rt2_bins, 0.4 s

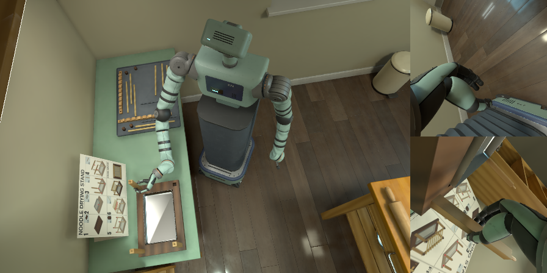R 614 -307 918, 44 -89 -7, 89 44 8, 19, tips 11 24 106, 18 54 104, 3 56 106. L 40 354 555, 5 -40 -91, 79 -55 28, 30, tips 13 -18 104, 17 -61 105, 3 -60 105. Base. Camera 754 250 2300, -36 -21 -91, -38 92 -6

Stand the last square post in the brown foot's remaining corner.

0 122 137 129 129 129 128 149 129 122 127 128 134 129 128 131 128 128 128 128 128 128 128 161 128 128 128 128 128 128 128 128 128 128 128 128
